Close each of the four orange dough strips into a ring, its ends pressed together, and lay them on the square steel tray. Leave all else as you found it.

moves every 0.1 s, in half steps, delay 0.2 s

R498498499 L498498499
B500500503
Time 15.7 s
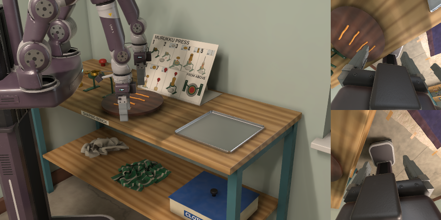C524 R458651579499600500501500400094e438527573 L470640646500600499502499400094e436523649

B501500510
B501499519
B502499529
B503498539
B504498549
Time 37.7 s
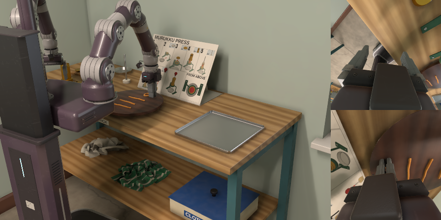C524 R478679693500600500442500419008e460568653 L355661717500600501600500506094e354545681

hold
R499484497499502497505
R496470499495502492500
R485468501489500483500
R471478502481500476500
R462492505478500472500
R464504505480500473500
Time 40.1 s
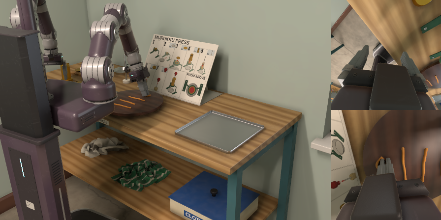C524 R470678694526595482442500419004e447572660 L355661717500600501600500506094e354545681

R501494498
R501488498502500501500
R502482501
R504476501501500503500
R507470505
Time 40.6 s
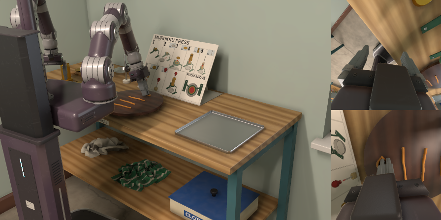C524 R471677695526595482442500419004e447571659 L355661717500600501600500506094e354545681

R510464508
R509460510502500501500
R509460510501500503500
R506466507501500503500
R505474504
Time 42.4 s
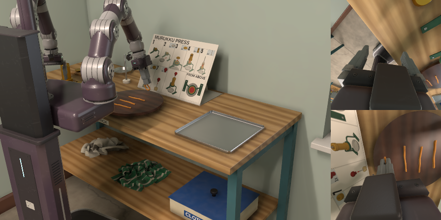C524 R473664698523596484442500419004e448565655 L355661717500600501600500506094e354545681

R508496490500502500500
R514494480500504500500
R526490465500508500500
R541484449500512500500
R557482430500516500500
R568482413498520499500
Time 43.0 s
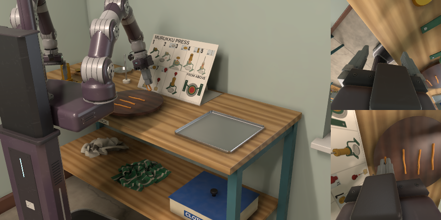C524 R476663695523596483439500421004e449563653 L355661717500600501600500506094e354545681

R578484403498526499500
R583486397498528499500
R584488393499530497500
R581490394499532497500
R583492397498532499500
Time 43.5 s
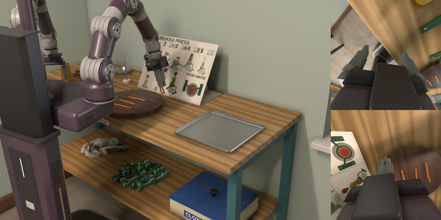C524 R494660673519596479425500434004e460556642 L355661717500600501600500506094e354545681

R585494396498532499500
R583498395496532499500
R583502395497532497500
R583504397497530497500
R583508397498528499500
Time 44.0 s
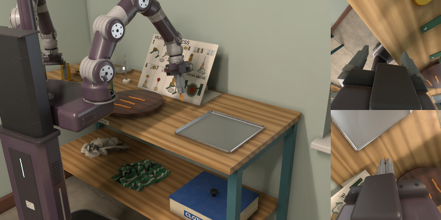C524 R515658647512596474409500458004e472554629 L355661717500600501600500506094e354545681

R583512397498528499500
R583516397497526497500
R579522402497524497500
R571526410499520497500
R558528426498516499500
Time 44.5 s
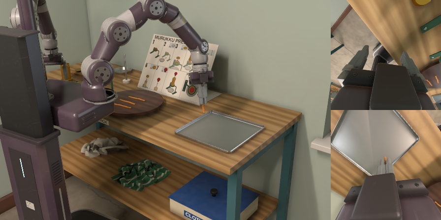C524 R536661621505595470402499482004e487559617 L355661717500600501600500506094e354545681

R545528444498510499500
R530524462499506497500
R518516477499504497500
R508506490
hold
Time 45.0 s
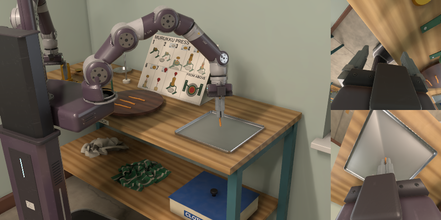C524 R550669604501595469400499495004e498569609 L355661717500600501600500506094e354545681

R498498499
hold
hold
hold
R497498501
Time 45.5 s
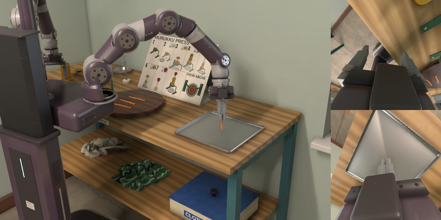C524 R551670602501595469400500496004e499570609 L355661717500600501600500506094e354545681

hold
R497498501
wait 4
R496512499
R494524498
R485530499
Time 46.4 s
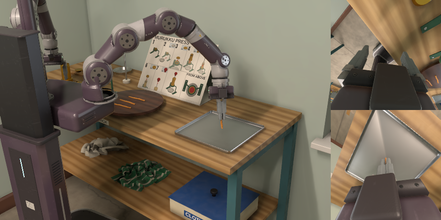C524 R551670603501595469400500496004e499570609 L355661717500600501600500506094e354545681

R479528498
R475526499
R475524499
R477524498e505500504 Le501500498
R481524499
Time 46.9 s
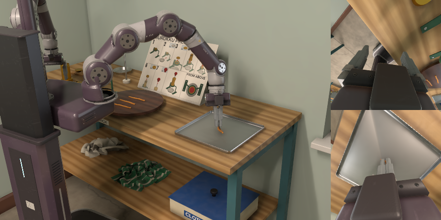C524 R547678602501595469400500496004e500573609 L355661717500600501600500506094e354545681

R487520499
R492514499500500500506
hold
hold
hold
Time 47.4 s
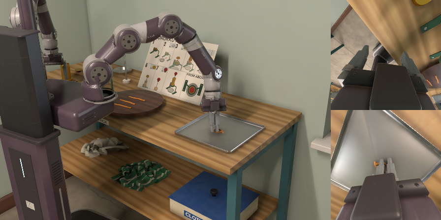C524 R544683602501595469400500496010e501574610 L355661717500600501600500506094e354545681

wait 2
R496486500
R492472503
R483452515501496498500
R469438531503492499524
R445436554506488500500
R426444576508482501500
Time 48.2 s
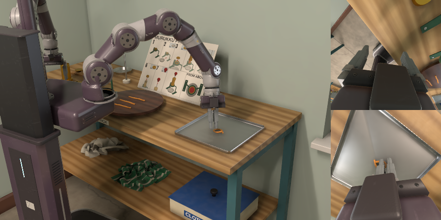C524 R542678604502595469400500495010e498570611 L355661717500600501600500506094e354545681

R412460588510478502500
R408472595511476504500
R408482595513474505500
R405490596513472505500
R403494596512468507500
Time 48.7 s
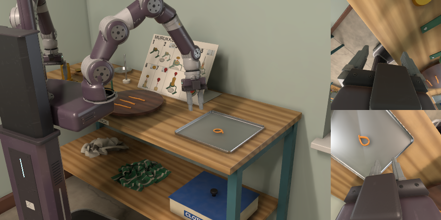C524 R524666623506597476402501478034e482555618 L355661717500600501600500506094e354545681

R403498598512466507500
R403502598512466507500
R404504598512466509500
R405506596512464509500
R405508596512464509500
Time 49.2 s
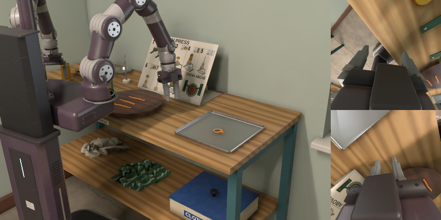C524 R500665648508599488412501452034e468550627 L355661717500600501600500506094e354545681

R404510594511466511500
R406510595509466510500
R416510584508470507500
R429508567506476507500
R452506546504484506500
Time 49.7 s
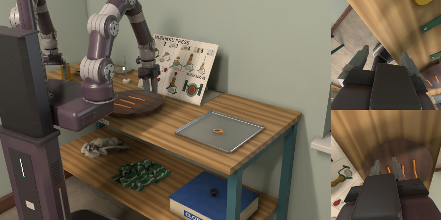C524 R476667672503600497431500428034e456552638 L355661717500600501600500506094e354545681

R470502529503490503500
hold
R495500502502498501500
hold
hold
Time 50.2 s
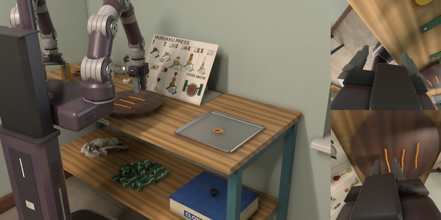C524 R465668684501600499441500419034e451555644 L355661717500600501600500506094e354545681

hold
hold
R503498499
hold
hold
hold
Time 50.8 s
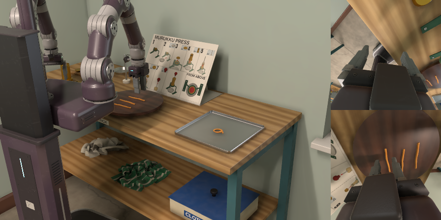C524 R465668684501600500442500419034e451555644 L355661717500600501600500506094e354545681

R518520481500500500486
R533540465
R532548467
R520538482
R507526492500500500500
R501514496
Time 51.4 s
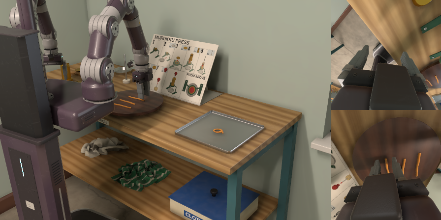C524 R470675679500600500442500419034e455558645 L355661717500600501600500506094e354545681

R499506497
hold
hold
hold
hold
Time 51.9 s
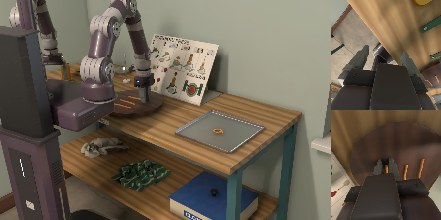C524 R470679678500600500442500419020e457561647 L355661717500600501600500506094e354545681

R501498498500500500487
hold
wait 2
R500500500502486501500
R503500503500458500500
R503498508500434500500
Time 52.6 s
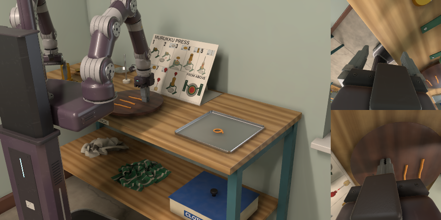C524 R471679678500600500442500419005e457561647 L355661717500600501600500506094e354545681

R503498510500426500500
R502498511500426500500
R503498514500428500500
R501498515500428500500
R500498517501428498500
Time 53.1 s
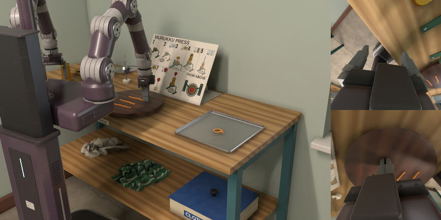C524 R471679681500600500490500400005e457562648 L355661717500600501600500506094e354545681

R498500516501428498500
R495500518500426500500
R492498521500426500500
R491498522500428500500
R490498522500428500500
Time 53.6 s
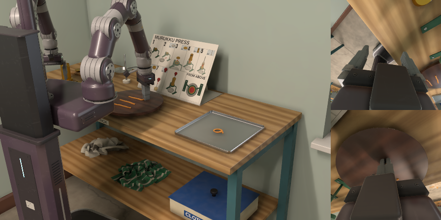C524 R471679686500600500553500415005e457564650 L355661717500600501600500506094e354545681

R488498521500428500500
R485498522500428500500
R483500521500428500500
R479500522502428501500
R477498521502426501500
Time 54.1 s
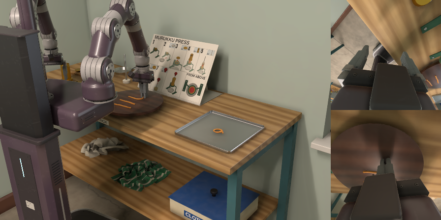C524 R468679692500600499594500465005e454566653 L355661717500600501600500506094e354545681

R478496519500428500500
R476498519501428498500
R474500518500428500500
R472498517500428500500
R470498516502428501500
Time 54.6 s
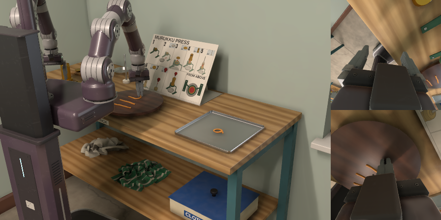C524 R462679697500600500595500530005e451567655 L355661717500600501600500506094e354545681

R469498514502428501500
R474498511500444500500
R484498509500474500500
R492500503500494500507
hold
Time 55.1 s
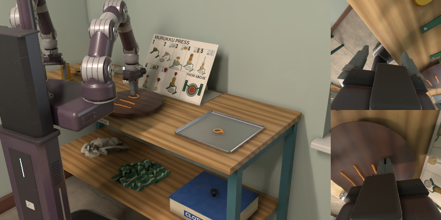C524 R455679702500600500561500580004e446569657 L355661717500600501600500506094e354545681

R501498498
hold
R501490498
R501478498
R495476492502500501540
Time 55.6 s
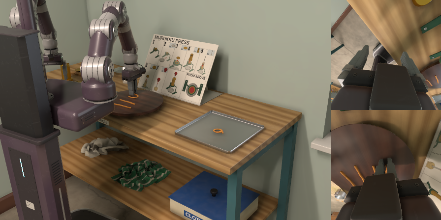C524 R454679703500600499558500581011e446569658 L355661717500600501600500506094e354545681

R486484482500500500540
R481492476500500500540
R484500479500500500518
R491502486
hold
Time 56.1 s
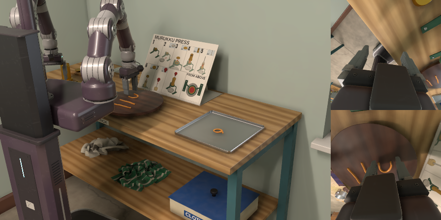C524 R451675700500600500558500581062e444565655 L355661717500600501600500506094e354545681

hold
hold
R503506499500508500500
R504512500500514500500
R505514498500512500500
R503512497
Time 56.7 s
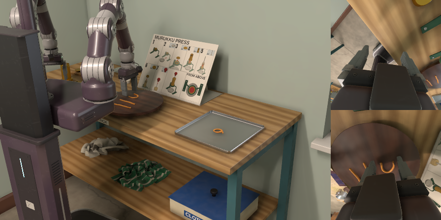C524 R450676699500600500560500580062e444565655 L355661717500600501600500506094e354545681

R501506498
R499502497
hold
R501498498500500500461
R501498498
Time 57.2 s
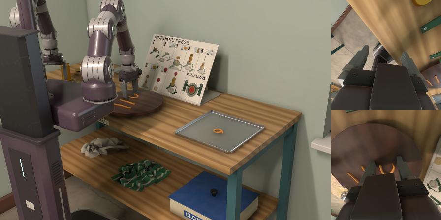C524 R451679699500600500564500577062e444567656 L355661717500600501600500506094e354545681

hold
hold
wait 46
R501498498500500500490
R501498498500500500490
R501498498502500501493
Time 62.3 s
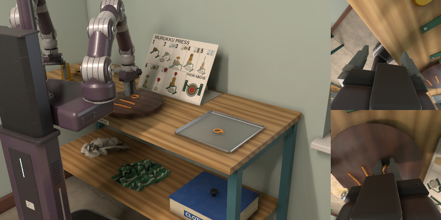C524 R451679699500600500564500577023e444567656 L355661717500600501600500506094e354545681

hold
R501498498500500500500
hold
hold
hold
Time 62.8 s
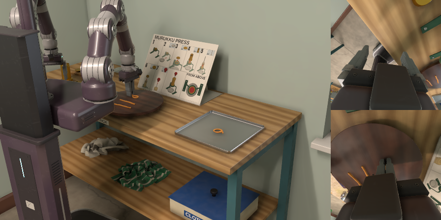C524 R451679699500600500564500577007e444567656 L355661717500600501600500506094e354545681

R500500496500500500505
hold
R501498498
hold
R501490498
R501478498
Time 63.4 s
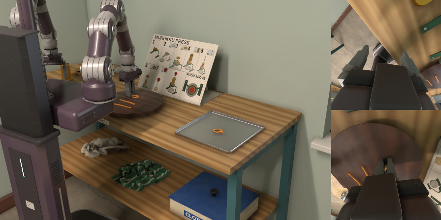C524 R451679699500600500564500577012e444567656 L355661717500600501600500506094e354545681

R502474494508500507488
R509484488517500522500
R515492482525500531500
R520494482526500532500
R518494481528500532500e553500469
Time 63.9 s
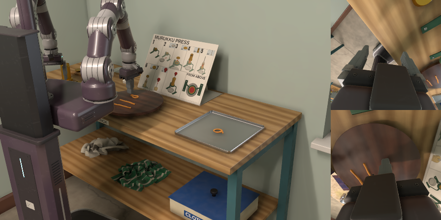C524 R451676698493600505564500577000e447563653 L355661717501600501600499506094e354545681

R515494482528500532500e554506471
R513494488522500526500
R507498494512498513500
R501504498505498504500
R498510499
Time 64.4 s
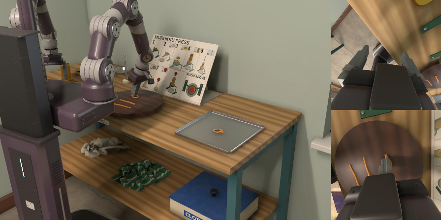C524 R455674694467590527565501576000e459563645 L355661717500600501600500506094e354545680

R499514497
R501512498
R501508498500500500510
R501502498500500500507
hold
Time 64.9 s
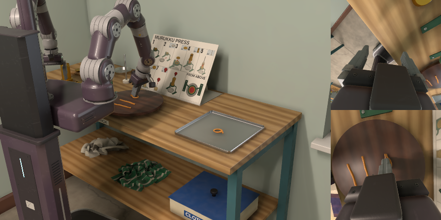C524 R456677694465589529564500577000e460566646 L355661717500600501600500506094e354545681

hold
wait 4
R499500497500500500495
hold
hold
hold
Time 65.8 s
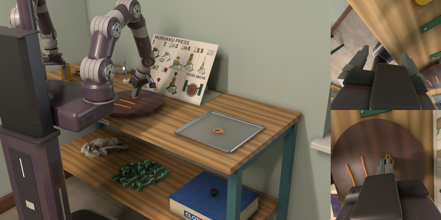C524 R456678694465589529564500577000e461566646 L355661717500600501600500506094e354545681

R500496500
R500490500
R501484498
R499480497
R495484502494500493513
R486494509482500480500
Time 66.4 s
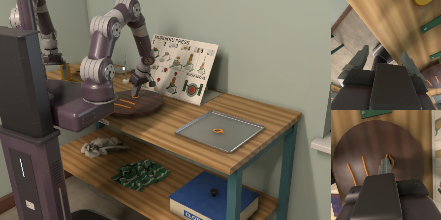C524 R456676694465589529564500577000e460565645 L355661717500600501600500506094e354545681

R477500515475500469500
R473498520472500466500
R481498516478502472500
R493498508
hold
